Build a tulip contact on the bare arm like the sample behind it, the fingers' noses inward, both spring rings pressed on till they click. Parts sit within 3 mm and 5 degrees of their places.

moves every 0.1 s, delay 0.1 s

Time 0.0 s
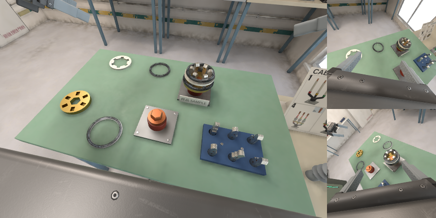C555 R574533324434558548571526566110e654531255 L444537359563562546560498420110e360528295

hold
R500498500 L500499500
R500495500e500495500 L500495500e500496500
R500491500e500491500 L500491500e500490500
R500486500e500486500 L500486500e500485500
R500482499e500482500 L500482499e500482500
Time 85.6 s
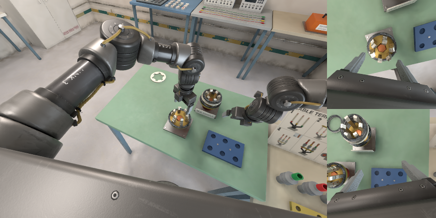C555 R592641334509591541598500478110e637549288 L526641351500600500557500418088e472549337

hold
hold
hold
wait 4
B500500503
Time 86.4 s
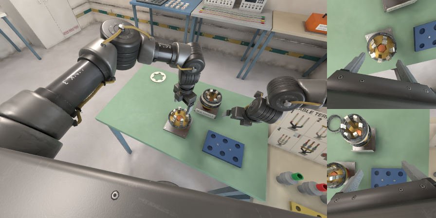C555 R592641334509591541598500478110e637549287 L526642351500600500557500418088e472549336

L500500499 B500500512
B500500526
R498500501 L498501500 B500500540
B500500553
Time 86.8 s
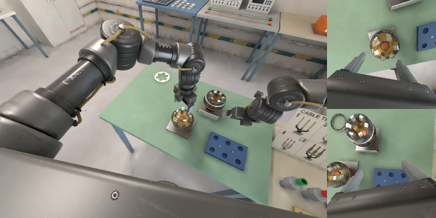C555 R591641334509591541598501478110e637549286 L526642351499600500557501418088e473550337

R496499502 L496500502 B500500562
B500500569
B500500573
B499500575
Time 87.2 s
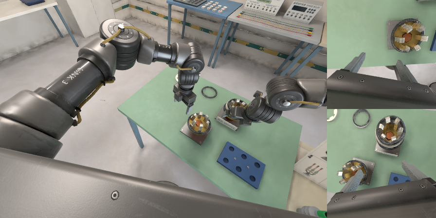C555 R591641334509591541598500478110e638549284 L526642351500600500557500418088e475549337

B499500576
B500500572
B500500566
B500500556
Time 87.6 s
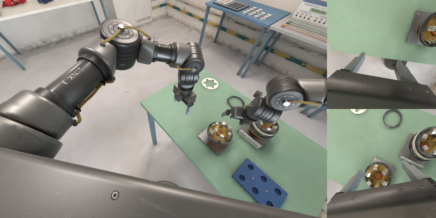C555 R591641334509591541598500478110e638549285 L526642351500600500557500418088e475550337

L501500499 B500500547
R502500498 B499500535
B499500521
L502499498 B501500508
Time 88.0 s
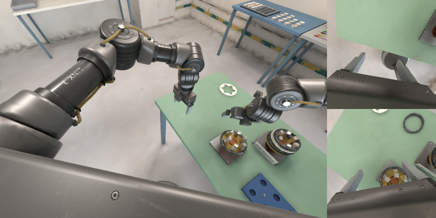C555 R591641334509591541598500478110e638549286 L526642351500600500557500418088e473550337

R502500498 B507500501
L502500501500500500500 B518500499
R501501502 B531500498
L500503505 B542500496
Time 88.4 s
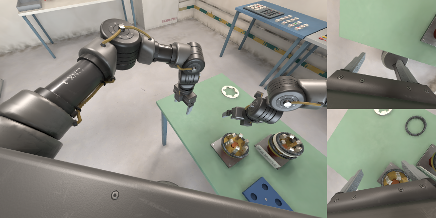C555 R592640335509590542598500478110e637549288 L526641352500600501557501418088e472550337

B550500496
B556500497
B559500497
B559500498
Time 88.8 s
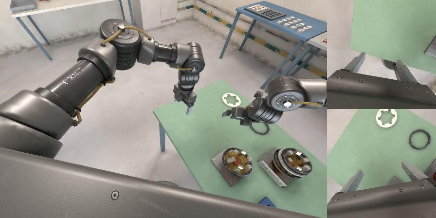C555 R592641334509591541598500478110e637549287 L526642351500600500557500418088e472550336

B557500498
B552500499
B545500499
B535500499
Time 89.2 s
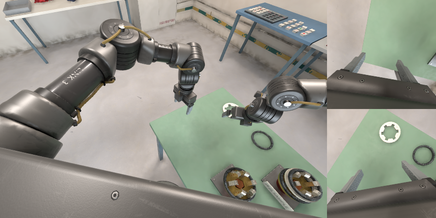C555 R592641334509591541598500478110e636549284 L526642351500600500557500418088e471550333

B523500499
B511500499
B502500497
B499500492
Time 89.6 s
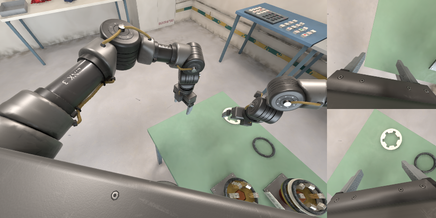C555 R591641334509591541598500478110e637549286 L526642351500600500557500418088e471550335

B499500485
B500500477
R502502502 L502501502 B500500468
B501500460
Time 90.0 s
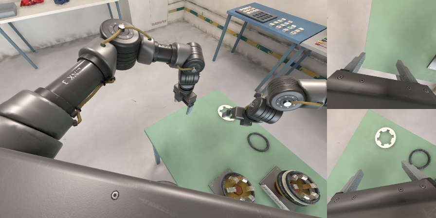C555 R592641334509591541598500478110e637549287 L527642351500600500557500418088e472550336

L502499499 B500500452
R501499497 L501499498 B500500445
B500500439
B500500435
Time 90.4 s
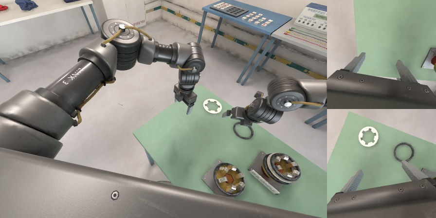C555 R592641334509591541598500478110e637549287 L527642351500600500557500418088e472550337

B500500429
R500500500 L501500500 B500500425
B501500421
B500500420
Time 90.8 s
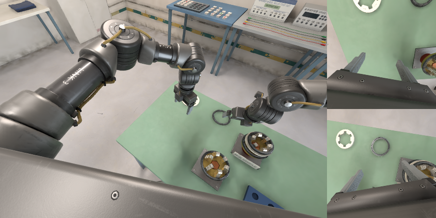C555 R592641334509591541598500478110e635549291 L527642351500600500557500418088e469550335

B500500418
R500499499 B500500417
B501500417
B500500416
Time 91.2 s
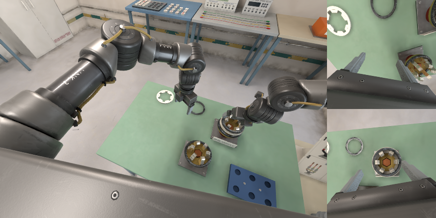C555 R592641334509591541598500478110e635549291 L527642351500600500557500418088e469550335

B500500418
B500500420
B501500423
B500500427
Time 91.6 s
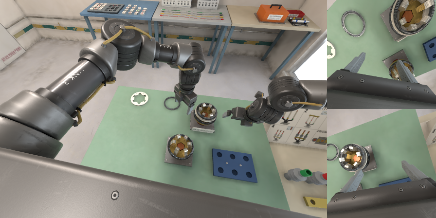C555 R592641334509591541598500478110e637549287 L527642351500600500557500418088e472550336

B500500431
B500500437
B500500443
B500500448
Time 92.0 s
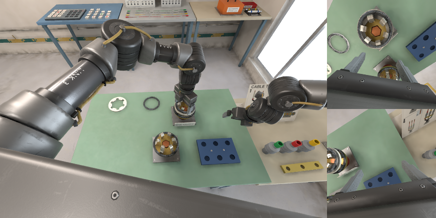C555 R592641334509591541598500478110e637549287 L527642351500600500557500418088e472550336

R498500500 L498500500 B501500455
R498500501 B501500461
B500500470
B500500477
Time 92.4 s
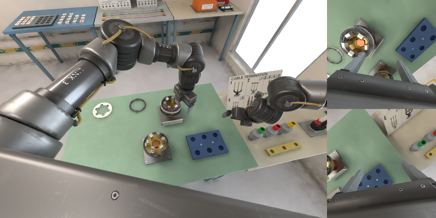C555 R592641334509591541598500478110e636549289 L526642351500600500557500418088e470550336

B500500486
R498499500 L498499500 B500500493
hold
hold
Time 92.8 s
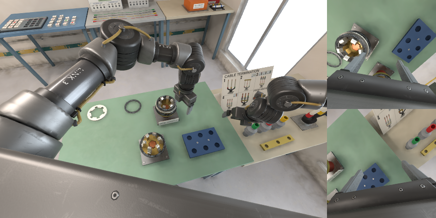C555 R591641334509591541598500478110e637549288 L526642351500600500557500418088e472550337

hold
hold
hold
L491505500500498500500
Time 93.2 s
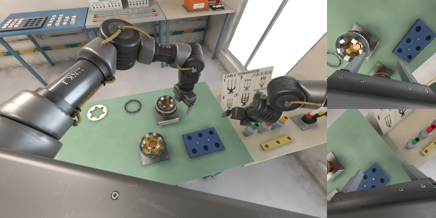C555 R592641334509591541598500478110e637549287 L526642351500600500557500418088e472550336

L479510502500495500500
L463512504500490500500
L451511506500487500493
L444510506500485500500
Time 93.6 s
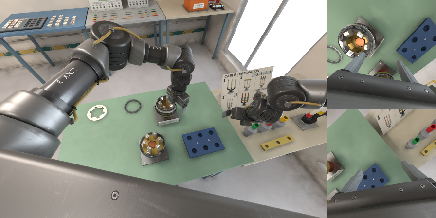C555 R591641334509591541598500478110e637549287 L516645352500600500564500423088e464552339

L443508506500485500492
L443506506500485500500
L443506506500484500494
L443506505499484500500
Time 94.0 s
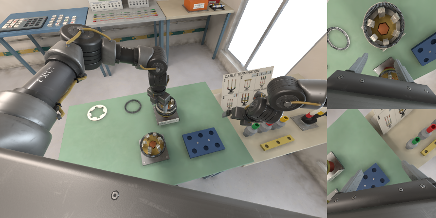C555 R592641334509591541598500478110e637549287 L493649355500600501579500439069e442554342

L442507506499485500494
L442506506500485500500e451500493
L443506506500485500495
L443506506500485501500
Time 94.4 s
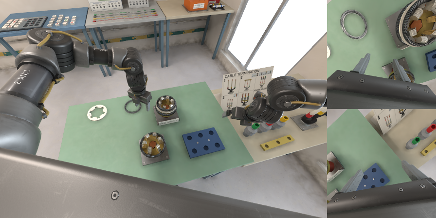C555 R592641334509591541598500478110e637549287 L470651357500600500591500458058e420556340

L444507506500485501494
L443507506500484500500
L443507506500484500494
L443508506500485500500
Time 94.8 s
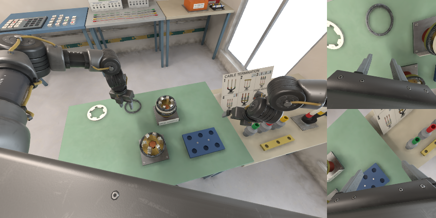C555 R592641334509591541598500478110e637549287 L446654360500600500598500479046e401557334

L443508506500485500495
L443509506500485500500e469501481
L444509506500485500495e473500482
L444511506500485501500
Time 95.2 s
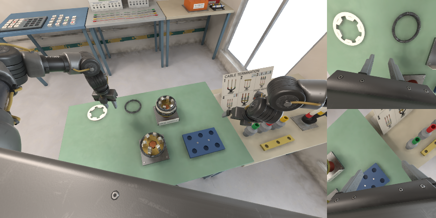C555 R592641334509591541598500478110e637549287 L423658362500600500600500500036e387558326

L444512506500485501500
L445514506500485500500
L444516506500485500500
L446520505500486500500
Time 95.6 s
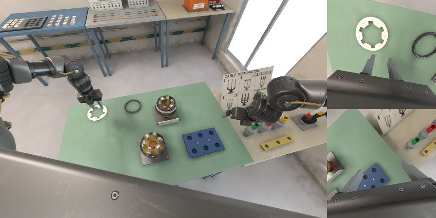C555 R592641334509591541598500478110e637549287 L397664365500600499597500524036e377561318

L450523505501486500500
L458528505501488501500
L467530504500491501500
L481528502500495500500
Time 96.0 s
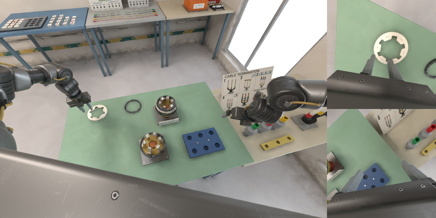C555 R592641334509591541598500478110e637549287 L380675367500600499592500540036e378569318

L492521501
L499512500
hold
hold
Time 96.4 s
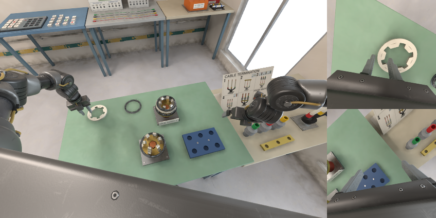C555 R592641334509591541598500478110e637549287 L377681367500600499591500542036e380573318

hold
hold
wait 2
L501499501
hold
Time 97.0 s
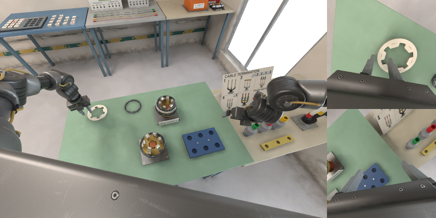C555 R592641334509591541598500478110e637549287 L377681367500600500591500542036e380573318

hold
hold
L500508500500500501500
L500516500
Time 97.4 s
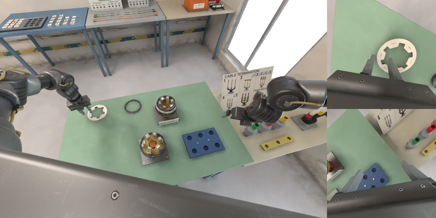C555 R592641334509591541598500478110e637549287 L377681367500600500591500542036e380573318

L500519500
L500516500
L500510500
L500504500
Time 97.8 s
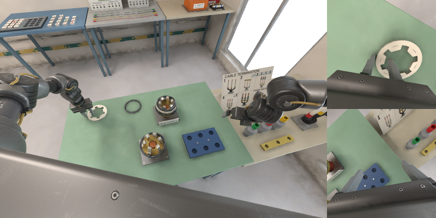C555 R592641334509591541598500478110e637549287 L378688367500600499591501542036e384578319

hold
hold
hold
L500500499
L500500499500500500464
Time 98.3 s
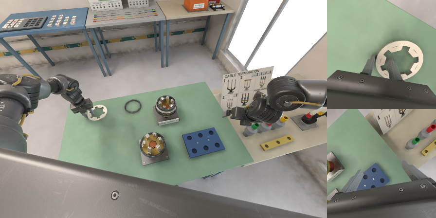C555 R592641334509591541598500478110e637549287 L378688367499600500591501542036e385579320

hold
hold
hold
hold
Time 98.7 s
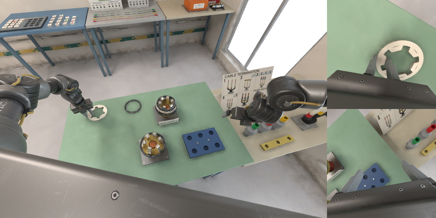C555 R592641334509591541598500478110e637549287 L378689367499600500591501542022e385579320

hold
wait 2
L501489499
L504477498500502500500
L514465494500507500500
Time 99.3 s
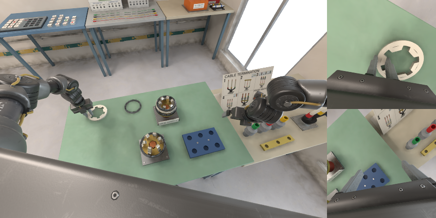C555 R592641334509591541598500478110e637549287 L378687367499600500591501542022e384578319

L525460489500512499500e477465490
L535461485500516499500e481467492
L540467482500518500500
L543474482500519500500
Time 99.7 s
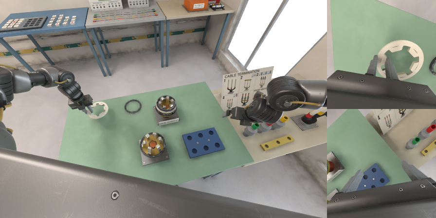C555 R592641334509591541598500478110e637549287 L387672363500600500596500528022e375565316

L543478483499520499500
L542481483499520499500
L542482482499520500500
L542484481500520500500
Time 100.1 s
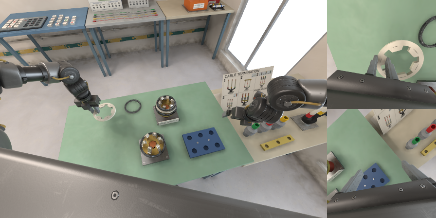C555 R592641334509591541598500478110e637549287 L406662355500600500600501497022e374558316

L543485483500520500500e511492511
L542487483499519500500e514492513
L542488483499519500500e517492515
L542489482499519499500
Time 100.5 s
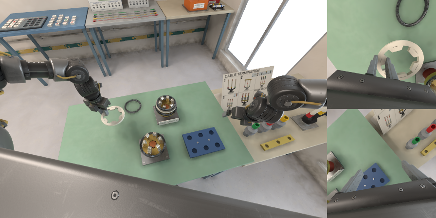C555 R592640334509591541598500478110e637549287 L421656349499600501596501472022e378556320

L543490482500520499500
L542490482500520500500
L542491482500520500500
L542491482499520500500
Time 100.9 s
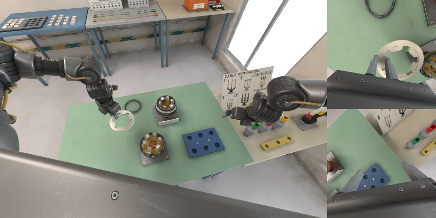C555 R592641334509591541598500478110e637549287 L438652342500600501585501447022e387555326

L542492483499519500500
L542493482500519500500e540495519
L542494482500519500500
L542495482500520499500
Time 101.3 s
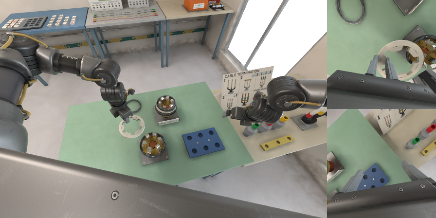C555 R592641334509591541598500478110e637549287 L455649335499600501567501426022e402554334

L542496482499520499500
L541498482499519500500
L540500483500519500500
L535503485500516500500
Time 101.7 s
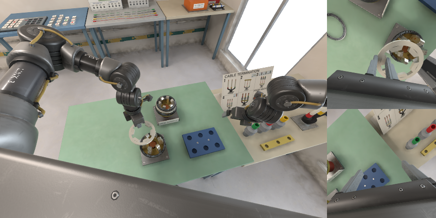C555 R592641334509591541598500478110e637549287 L472648328500600500544500410022e419554340

L528506488500513499500
L517510492500508499500
L507512496
L501509500500501500500
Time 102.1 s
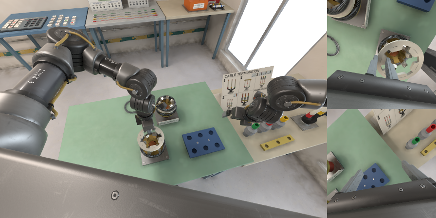C555 R591641334509591541598500478110e637549287 L484650323500600501526500403022e432557342

hold
L500500500
hold
hold
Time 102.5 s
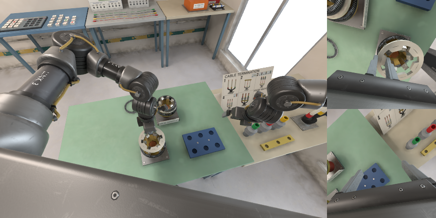C555 R592641334509591541598500478110e637549287 L485653322500600501525500403022e433559342

hold
hold
L499500500
L499500499
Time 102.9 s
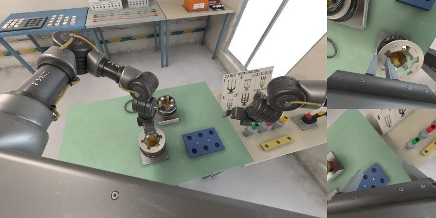C555 R592641334509591541598500478110e637549287 L485652322500600501525501403022e433558342

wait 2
L500499500
hold
L500500500
L500502500
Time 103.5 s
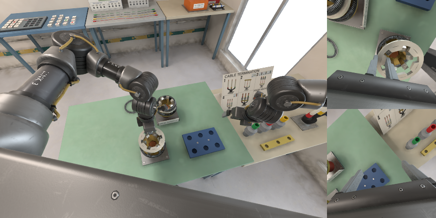C555 R592641334509591541598500478110e637549287 L484652322500600501525501403022e433558342

L500504500
L500505500500500501500
L500504500
L500504500
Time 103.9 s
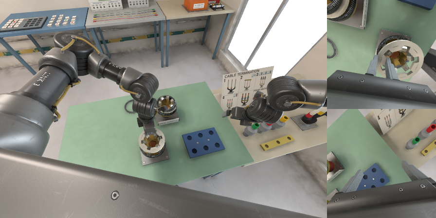C555 R592641334509591541598500478110e637549287 L484654322499600501525501403022e434560342

L500503500
hold
hold
L500500499
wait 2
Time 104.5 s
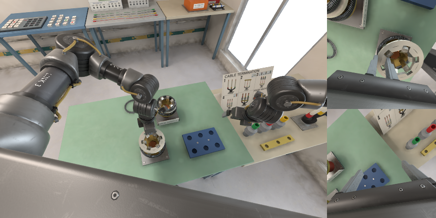C555 R592641334509591541598500478110e637549287 L484655322499600501525501403022e434561342

hold
L500500500
L500502500
L500504500499499499500
L500505500e500502499
L500504500
